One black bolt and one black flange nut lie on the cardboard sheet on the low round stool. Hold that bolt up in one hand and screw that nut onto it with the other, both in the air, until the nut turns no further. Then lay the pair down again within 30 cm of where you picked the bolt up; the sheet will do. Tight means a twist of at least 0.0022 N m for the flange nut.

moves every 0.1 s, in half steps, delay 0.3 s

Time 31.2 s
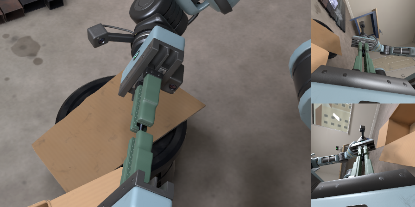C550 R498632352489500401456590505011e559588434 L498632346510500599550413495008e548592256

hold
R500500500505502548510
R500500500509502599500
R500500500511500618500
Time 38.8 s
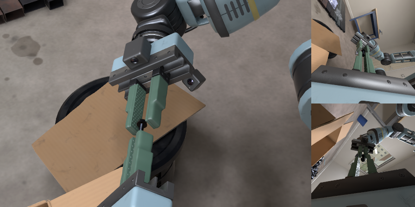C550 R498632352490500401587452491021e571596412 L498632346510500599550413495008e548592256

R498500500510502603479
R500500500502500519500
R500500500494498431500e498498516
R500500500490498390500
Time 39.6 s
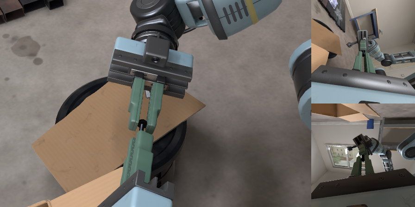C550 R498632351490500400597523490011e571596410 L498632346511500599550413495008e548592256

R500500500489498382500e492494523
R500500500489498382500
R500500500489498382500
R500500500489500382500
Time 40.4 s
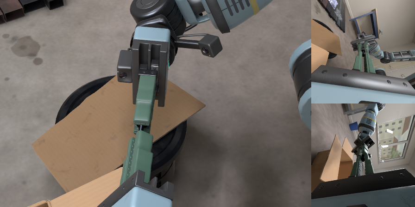C550 R498632351489500401490401501011e569595418 L498632346510500599550413495008e548592256

R500500500489498382500
R500500500489498382500
R500500500489498384500
R500500500489498382500e483488527
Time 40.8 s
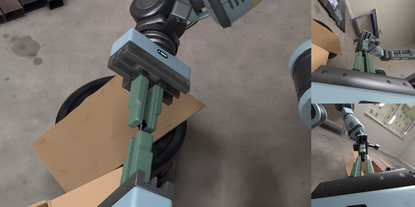C550 R498632351490500401423437508011e567593423 L498632346510500599550413495008e548592256

R500500500489498382500
R500500500489498382500
R500500500489498382500
R500500500489500382500e479486526
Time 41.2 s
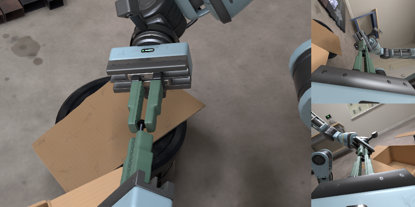C550 R498632351490500401403521510011e564591428 L498632346510500599550413495008e548592256

R502500500490500390500
R500500502494498433500
R500500500497498477500
hold
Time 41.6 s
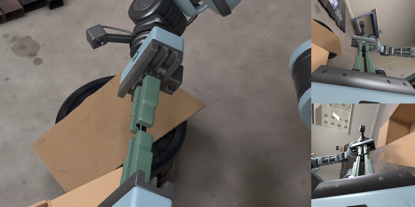C550 R498632351489500401466594504011e560589433 L498632346510500599550413495008e548592256

hold
R500500500504500550510
R500500500509502599500
R500500500511502616500
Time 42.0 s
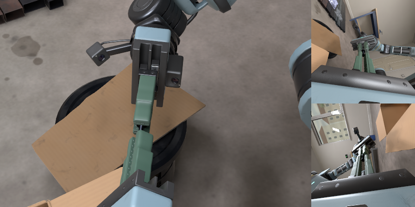C550 R498632351490500401496600500011e558588434 L498632346510500599550413495008e548592256

R500500500511502618500
R500500500511500618500e515510479
R500500500511500618500
R500500500511502618500
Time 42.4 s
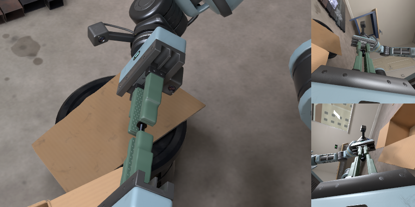C550 R498632351490500401451587505021e562590431 L498632346510500599550413495008e548592256

R502502499511502618500
R500500500511502618500
R500500500511500618500e508506483
R500500500512500618500
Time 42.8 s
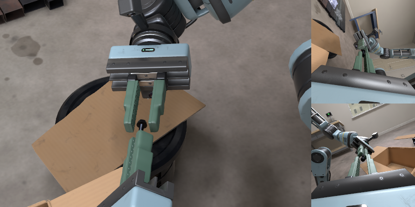C550 R498632351490500401401504510021e566592426 L498632346510500599550413495008e548592256

R500500500511502618500
R500500500511502616500
R500500500511502618500
R500500500511500618500
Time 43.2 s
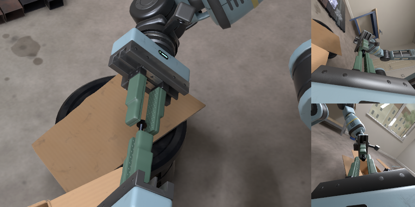C550 R498632351490500401435424506021e568594421 L498632346510500599550413495008e548592256

R500500498511500618500
R500500500512502618500
R500500498512502618500
R500500500511500618500e500502490
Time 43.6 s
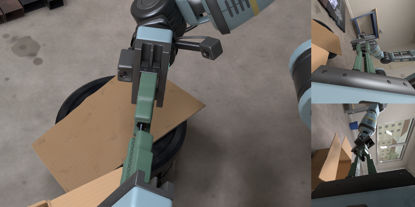C550 R498632351490500401517401499021e570595416 L498632346510500599550413495008e548592256

R498500500511500618500
R500500500511502618500
R500498498511502618500
R500500500511502618500
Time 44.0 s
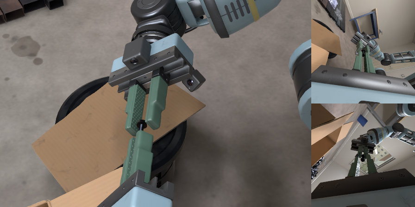C550 R498632351490500401587452491021e571596412 L498632346510500599550413495008e548592256

R500500500510500601479
R500500500502500519500
R500500500492500430500
R500500500490500390500
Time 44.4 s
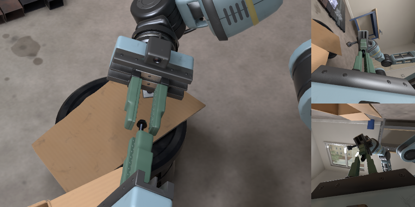C550 R498632351490500401592538490021e571597409 L498632346510500599550413495008e548592256

R500500500489498382500e497496520
R500500500490498380500
R500500500489498382500
R500500500489498384500
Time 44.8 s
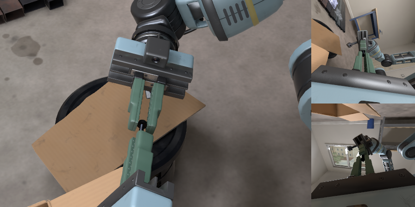C550 R498632351490500401597523490012e571597409 L498632346511500599550413495008e548592256

R500500500489498384500
R500500500489500382500
R502500500490498387500e494494523
R502502500492498414500
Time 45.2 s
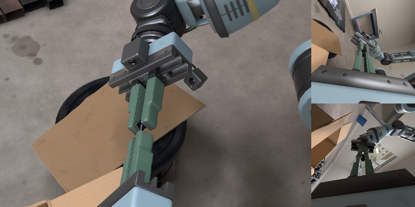C550 R498632351490500401571430493012e570596413 L498632346511500599550413495008e548592256

R500500500495500445500
R500500500498500458500
R500500500497498462500
R500500500497498462500
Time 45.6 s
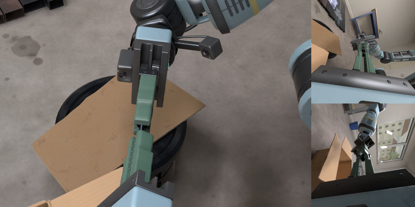C550 R498632351490500401500400500012e569595417 L498632346510500599550413495008e548592256

R500500500496500456500
R500500500493500428500
R500500500490498399500
R500500500490498387500e487492528
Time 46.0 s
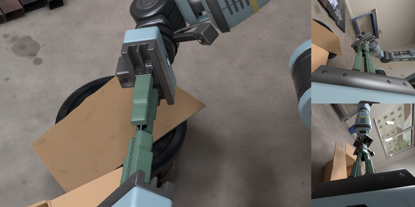C550 R498632351490500401469405503012e569594418 L498632346510500599550413495008e548592256

R500500500489498384500
R500500500489498382500
R500500500489498382500
R502500500489498382500e483488527
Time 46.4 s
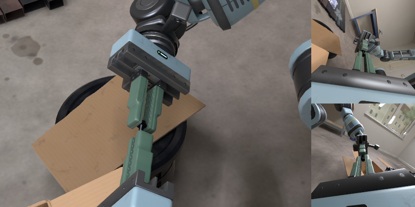C550 R498632351489500401416446509012e567593422 L498632346510500599550413495008e548592256

R500500500489498382500
R500500502489498382500
R500500500489498382500
R500498500489498384500
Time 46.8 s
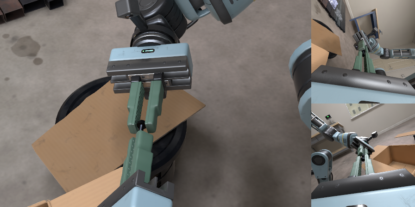C550 R498632351489500401403521510012e565591427 L498632346510500599550413495008e548592256

R500498500489498392500e480488524
R500500500494500433500
R500500500498500475500
hold
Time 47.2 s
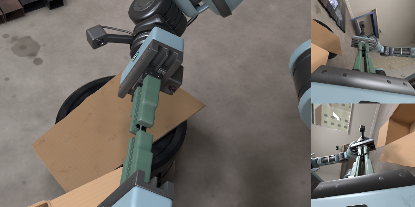C550 R498632351490500401466594504012e561589432 L498632346510500599550413495008e548592256

hold
R500500500504500550510
R500500500508500601509
R500500500511500618500
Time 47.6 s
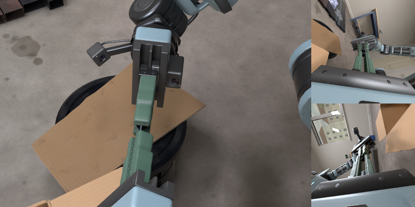C550 R498632351490500401496600501012e559588434 L498632346510500599550413495008e548592256

R500500500511502616500
R502500500511502616500e515508479
R500500500511500618500
R500500500511500618500
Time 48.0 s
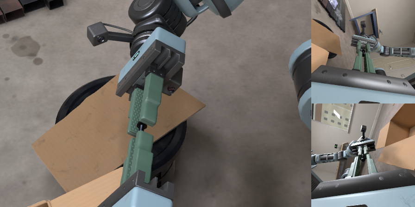C550 R498632351490500401441580506022e562590430 L498632346510500599550413495008e548592256

R500502500511502618500
R500500500511502618500
R500500500511500618500
R500500500511500618500
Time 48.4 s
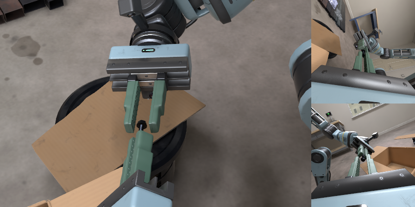C550 R498632351490500401402516510021e565592425 L498632346510500599550413495008e548591256

R500500498511502618500e508506483
R500500498511502616500
R500500500511502618500
R500500500511500618500
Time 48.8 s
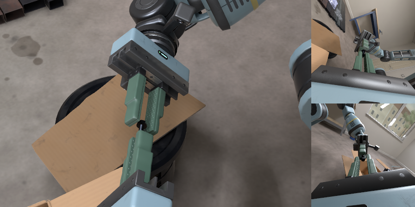C550 R498632351490500401435424507021e568594420 L498632346510500599550413495008e548591256

R500500500511500616500
R500500500511502616500
R500500500511502618500
R500500500512502618500
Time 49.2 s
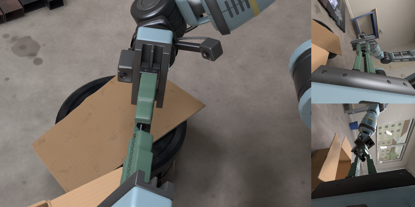C550 R498632351490500401518402499021e570595416 L498632346510500599550413495008e548592256

R500500500511502618500
R500500498511500618500
R498500500512502618500
R500500500511502618500
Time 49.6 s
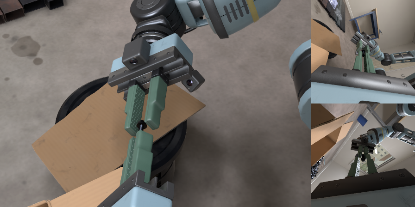C550 R498632351489500401587452491021e571596411 L498632346510500599550413495008e548592256

R500500500508500601479
R498500500502500519500e499500506
R500500500494500431500
R502500500490500390500
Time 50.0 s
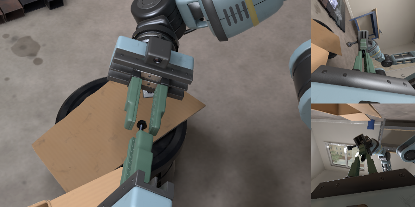C550 R498632351490500401592539490021e571597408 L498632346510500599550413495008e548592256

R500500500489498382500
R500500500489498382500
R500500500489498382500
R500500500489498382500
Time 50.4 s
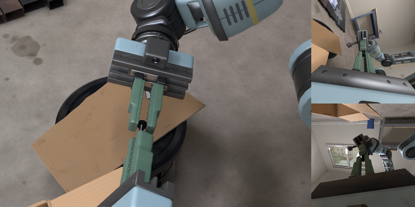C550 R498632351489500401599512489011e571596409 L498632346511500599550413495008e548592256

R500500500489498382500e494494523
R500500500489498382500
R500500500489498382500
R500500500489498382500
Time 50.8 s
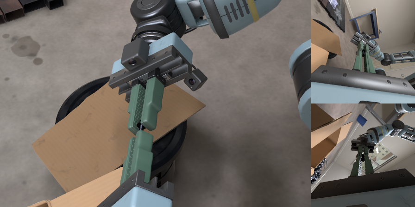C550 R498632351490500401571430493011e571596412 L498632346510500599550413495008e548592256

R502500500489498382500
R500500500489498382500
R500500500489500382500e490492526
R500500500489500382500
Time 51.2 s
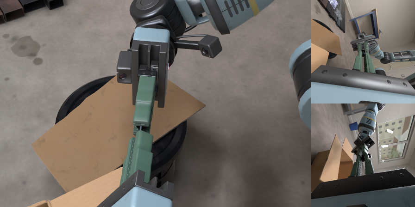C550 R498632351490500401490401501011e569595417 L498632346510500599550413495008e548592256

R500500502489498382500
R500500500489498382500
R500500500489498384500
R502500500488498382500
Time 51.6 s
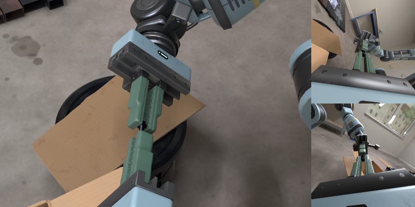C550 R498632351489500401423437508011e568593422 L498632346510500599550413495008e548591256

R500500500489498382500e483490527
R500500500489498382500
R500500500489498382500
R500500500489498382500
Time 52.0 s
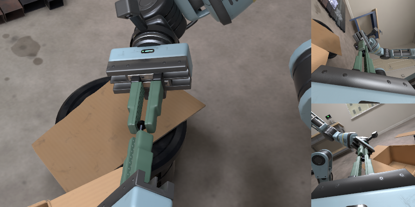C550 R498632351490500401403521510011e565592426 L498632346510500599550413495008e548591256

R500500500489500392500e480486524
R500500502494500433500
hold
R500500500
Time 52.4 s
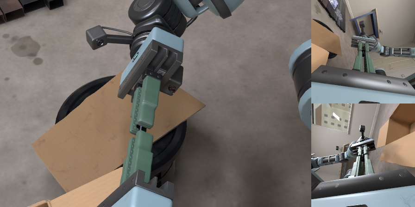C550 R498632351490500401467594503011e561589431 L498632346510500599550413495008e548592256

R500500500500500500500
hold
R500500500500500508510
R500500500504500550500
R500500500508500595500
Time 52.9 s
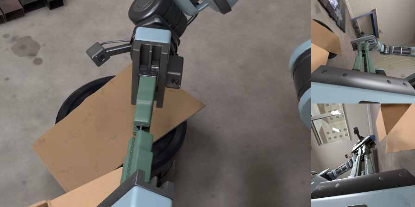C550 R498632351490500401496600501011e559588434 L498632346510500599550413495008e548592256

R502500500510502613500
R500500500511502616500
R500500500511502618500
R500500500511500618500
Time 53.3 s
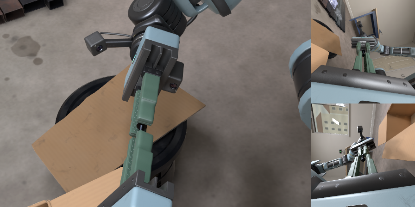C550 R498632351490500401470595503021e561589431 L498632346510500599550413495008e548592256

R502500499511502616500
R500500498511502616500e511506482
R500500500512500618500
R500500500511500618500
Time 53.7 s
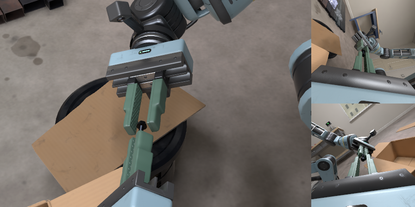C550 R498632351490500401407537510021e565592426 L498632346510500599550413495008e548592256

R500500500511502618500
R500500500511502618500
R500500500511500618500
R500500500511500618500
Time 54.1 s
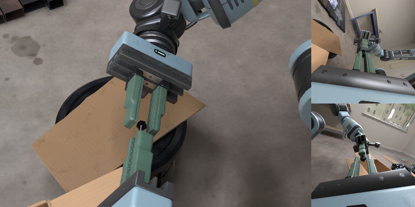C550 R498632351490500401414450509021e568593421 L498632346510500599550413495008e548591256

R500500498511502616500
R500500500511502616500
R500500500511502618500
R500500500512500618500e502504490
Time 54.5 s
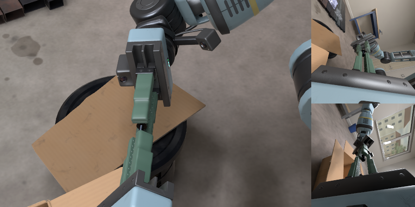C550 R498632351490500401496400501021e569595416 L498632346510500599550413495008e548591256

R500500498511500616500
R498500500511502618500
R500500500511502618500
R500500500511502618500
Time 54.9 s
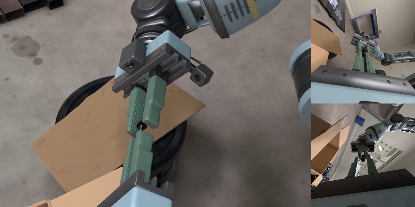C550 R498632351490500401567426493021e571596412 L498632346510500599550413495008e548592256

R500500500511500618500
R500500500510500601479
R500500500502500519500
R500500500494500431500
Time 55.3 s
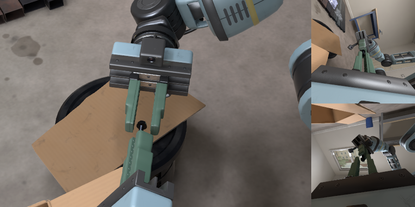C550 R498632351490500401598517490021e571597409 L498632346510500599550413495008e548592256

R500500500490500390500
R500500500489500382500e497496520
R500500500489498382500
R500500500489498382500
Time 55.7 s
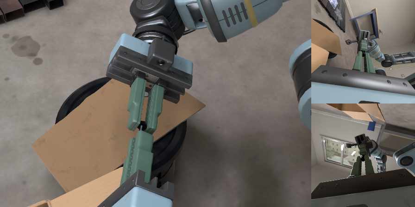C550 R498632351490500401594533491011e571597408 L498632346510500599550413495008e548592256

R500500500489498382500
R500500500489498382500
R500500500489498382500
R500500500489500382500e495496521
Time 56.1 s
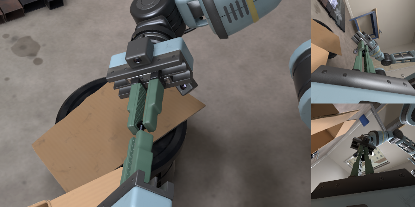C550 R498632351490500401584447491011e571596412 L498632346511500599550413495008e548591256

R500500500489500382500
R500500500489498384500
R500500500489498382500
R500500500489498382500
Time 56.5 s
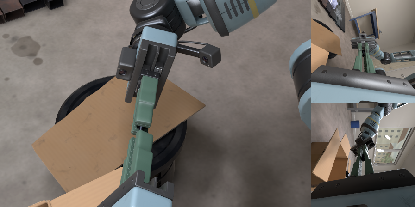C550 R498632351489500401511401499011e570595415 L498632346510500599550413495008e548591256

R500500500489498382500e490492526
R500500500490498389500
R500500500492498416500
R502500500495500445500
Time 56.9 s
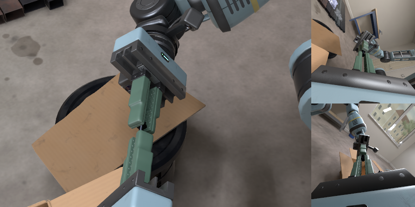C550 R498632351489500401438422507011e568594419 L498632346510500599550413495008e548592256

R500500500496500458500
R500500500497498460500
R500500500497498462500
R500500500496500458500
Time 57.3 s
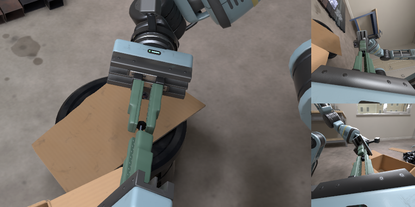C550 R498632351489500401402486511011e567593423 L498632346510500599550413495008e548592256

R500500500493500428500
R500500500490498399500e484490525
R500500500489498386500
R500500500489498384500
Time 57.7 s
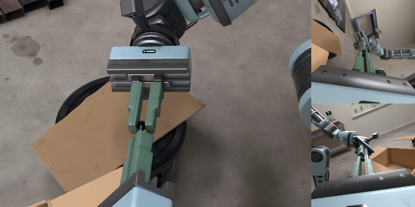C550 R498632351490500401401513510011e566592425 L498632346510500599550413495008e548592256

R500498500489498382500
R500498500490498390500
R500500500494498433500
R500500500497500477500
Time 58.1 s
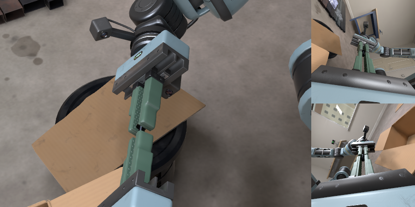C550 R498632351489500401446584506011e562590430 L498632346510500599550413495008e548592256

hold
hold
R500500500504500550510e503502495
R500500500509500599500
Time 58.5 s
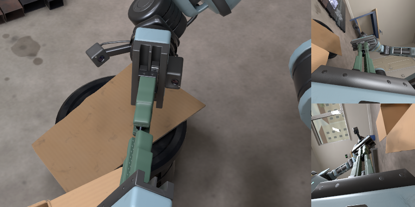C550 R498632351490500401496600501011e560589433 L498632346510500599550413495008e548592256

R500500500511500616500
R500500500511502618500
R500500500511502618500
R500500500511502618500
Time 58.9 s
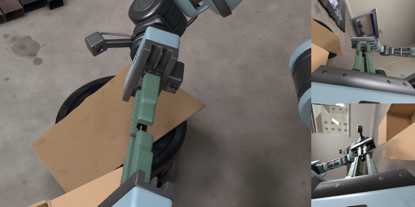C550 R498632351490500401460592504021e561590431 L498632346510500599550413495008e548592256

R500500498511500618500
R500500498511500618500
R500500500511502618500e511506482
R502502500511502618500
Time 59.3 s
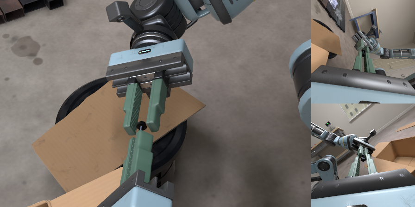C550 R498632351489500401404526510021e566592425 L498632346510500599550413495008e548592256

R500500500511500618500
R500500500511502618500
R500500500511502616500
R500500500513502616500
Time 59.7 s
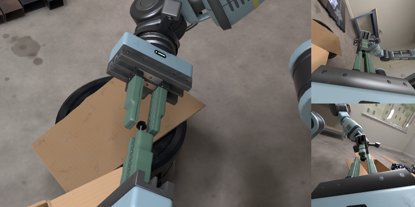C550 R498632351490500401420441509021e568594421 L498632346510500599550413495008e548592256

R498500500512502618500
R500500498511500618500
R500500498511500618500
R500500500511500618500
